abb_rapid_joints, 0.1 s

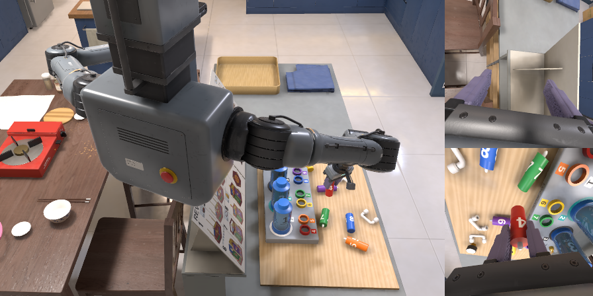R joints 62 49 -98 71 -42 -1 60, 537 -355 159, 20 19 -96, -76 65 -3, 29. L joints 76 63 -86 96 -48 -12 -46, 609 327 388, 52 -22 -83, 19 -91 36, 94. Torso joints 666. Base. Camera -638 -470 1304, 68 34 -65, 43 -90 -2
T_ROB_R: MoveAbsJ [62.3,49.3,-97.7,70.5,-42.3,-0.7,59.6], vmax, fine, tool0;
T_ROB_R: g_MoveTo 28.9;
T_ROB_L: MoveAbsJ [75.8,62.7,-85.8,96.3,-47.7,-11.8,-45.9], vmax, fine, tool0;
T_ROB_L: g_MoveTo 94.0;
Set_torso [666.2];
Set_base [0.0,0.0,0.0];

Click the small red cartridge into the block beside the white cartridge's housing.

T_ROB_R: MoveAbsJ [64.4,54.5,-101.3,80.9,-45.3,1.0,44.5], vmax, fine, tool0;
T_ROB_R: g_MoveTo 0.1;
T_ROB_L: MoveAbsJ [75.8,62.7,-85.8,96.3,-47.8,-11.9,-45.8], vmax, fine, tool0;
Set_base [0.1,0.0,0.0];
